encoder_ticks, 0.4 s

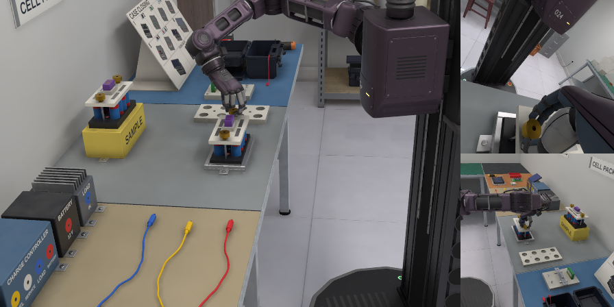R joints 106 48 -122 90 139 -78 -106, 430 -185 881, 0 0 -100, -68 74 1, 24, tips 13 18 105, 20 55 105, 6 54 105, -8 34 56, -18 33 50. Torso joints 578. Base. Camera 519 1373 1562, -4 -89 -46, -100 8 -5
3259,2594,664,3076,3634,1160,845,24,13,18,105,20,55,105,6,54,105,-8,34,56,-18,33,50,578,0,0,2048

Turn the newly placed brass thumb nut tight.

3313,2758,639,3272,3501,1482,1362,16,14,27,102,20,51,105,5,49,104,-8,34,55,-17,33,50,578,0,0,2048
